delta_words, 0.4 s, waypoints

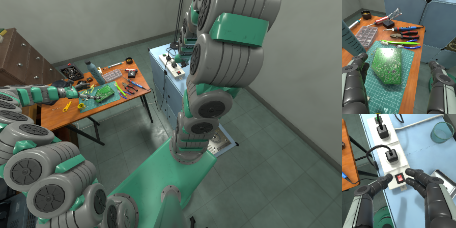R 58 524 695, -9 84 53, 98 0 18, 26, tips 0 -22 146, 12 21 146, -12 21 146. L -539 604 523, 58 59 57, 70 1 -72, 126, tips 0 75 145, 12 -74 146, -12 -74 147. Camera 1474, 0 87 50, 100 0 0

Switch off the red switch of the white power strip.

R left 15 down 24 near 1 close 1t500500500i500499500m500500500 L right 0t500500500i500500500m500500500
